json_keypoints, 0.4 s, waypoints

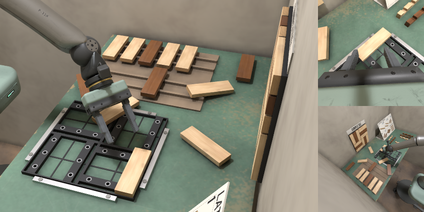R 657 -119 95, 57 -47 -68, -64 -77 0, 62. Camera 954 -769 765, -23 74 -64, 96 29 -1
{"arm": {"points": [588.8, -62.5, 175.9, 683.1, -87.4, 95.0, 630.7, -150.3, 94.7]}}

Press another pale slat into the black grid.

{"arm": {"points": [536.3, -68.0, 177.6, 635.6, -51.7, 100.5, 614.6, -130.8, 100.2]}}
